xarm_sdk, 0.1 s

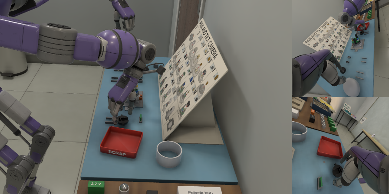R 542 -113 30, 0 0 -100, -48 -88 0, 37, tips 15 11 124, 15 82 125, 6 44 75, -10 40 66. L 443 289 153, 0 1 -100, -82 58 0, 14, tips 15 -26 124, 16 -68 126, 6 -43 74, -10 -40 66. Base. Camera 721 -887 633, -11 83 -55, 98 17 6
right.set_servo_cartesian([542.1, -112.6, 29.7, -180.0, 0.0, -28.7])
right.set_gripper_position(329)
right.move_thumb(14.8, 10.9, 124.4)
right.move_index(15.1, 82.5, 125.5)
right.move_middle(6.2, 43.6, 74.6)
right.move_ring(-9.9, 40.4, 65.7)
left.set_servo_cartesian([443.3, 289.4, 152.9, 179.8, 0.3, -125.2])
left.set_gripper_position(125)
left.move_thumb(15.0, -26.3, 124.1)
left.move_index(15.5, -67.7, 125.6)
left.move_middle(6.2, -43.4, 74.0)
left.move_ring(-9.7, -40.2, 65.6)
base.move(0.0, 0.0, 0.0)

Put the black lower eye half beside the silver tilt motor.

right.set_servo_cartesian([542.1, -112.6, 21.7, -179.9, 0.0, -28.7])
right.set_gripper_position(330)
right.move_thumb(14.8, 10.8, 124.4)
right.move_index(15.1, 82.6, 125.5)
right.move_middle(5.5, 43.7, 74.2)
right.move_ring(-9.9, 40.4, 65.8)
left.set_gripper_position(128)
left.move_thumb(14.9, -26.3, 124.1)
left.move_index(15.4, -67.4, 125.5)
left.move_middle(6.1, -43.8, 73.7)
left.move_ring(-9.8, -40.4, 65.0)
